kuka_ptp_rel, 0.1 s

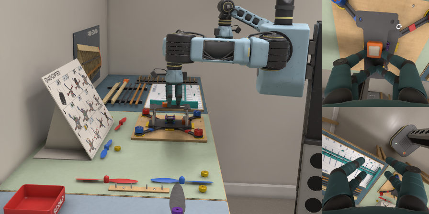R joints 122 98 -95 121 -80 115 70, 326 -425 254, 0 0 -100, -70 71 0, 42, tips 19 -29 131, 19 29 131, -19 29 131, -19 -29 131. L joints 92 20 -96 96 -89 86 8, 438 18 111, -1 2 -100, 38 -93 -2, 24, tips 18 18 129, 19 -23 131, -19 -5 125, -19 7 126. Torso joints 724. Base. Camera 9 1534 509, 29 -92 -26, -95 -31 2

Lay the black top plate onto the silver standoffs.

L: PTP_REL {A1 -0.07, A2 -0.27, A3 -0.01, A4 -0.24, A5 -0.04, A6 -0.03, A7 0.03}
L: GRIP(9.1)
